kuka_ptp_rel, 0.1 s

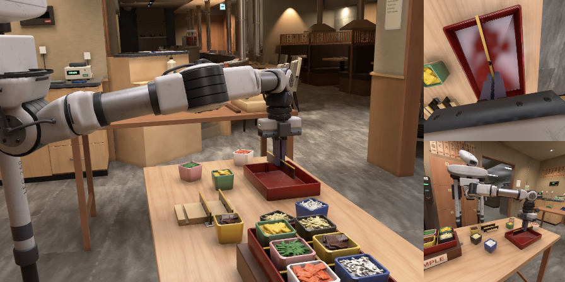R joints 3 101 -99 68 -78 88 -39, 790 311 72, 1 -4 -100, 98 22 0, 3. Torso joints 624. Base. Camera 631 -796 405, -3 97 -24, 100 2 -3

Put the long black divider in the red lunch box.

PTP_REL {A1 0.00, A2 -0.13, A3 -0.08, A4 0.04, A5 -0.09, A6 -0.13, A7 0.03}
GRIP(0.0)
